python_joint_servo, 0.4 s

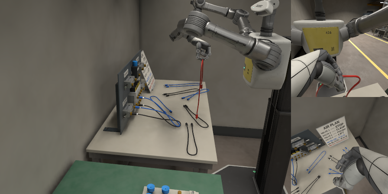R joints 85 111 -73 84 -54 91 -127, 464 -498 505, -13 74 -66, 60 -47 -64, 24, tips 15 30 134, 25 71 135, 6 70 135, -11 71 131. L joints 111 32 -97 93 -34 108 90, 390 52 403, -3 56 -83, 100 6 0, 0, tips 18 -40 123, 20 -54 123, 7 -49 67, -11 -46 60. Torso joints 744. Base. Camera 471 1555 759, 16 -91 -37, -99 -17 0
right.servo_j([1.492, 1.946, -1.279, 1.462, -0.946, 1.583, -2.212])
right.gripper.move(0.024)
right.move_thumb(0.015, 0.030, 0.134)
right.move_index(0.025, 0.071, 0.135)
right.move_middle(0.006, 0.070, 0.135)
right.move_ring(-0.011, 0.071, 0.131)
left.servo_j([1.936, 0.561, -1.689, 1.619, -0.590, 1.889, 1.576])
left.gripper.move(0.000)
left.move_thumb(0.018, -0.040, 0.123)
left.move_index(0.020, -0.054, 0.123)
left.move_middle(0.007, -0.049, 0.067)
left.move_ring(-0.011, -0.046, 0.060)
torso.move(0.744)
base.move(0.000, 0.000, 0.000)

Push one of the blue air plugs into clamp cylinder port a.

right.move_middle(0.006, 0.071, 0.135)
left.move_thumb(0.021, -0.062, 0.113)
left.move_index(0.024, -0.036, 0.111)
left.move_ring(-0.011, -0.046, 0.061)
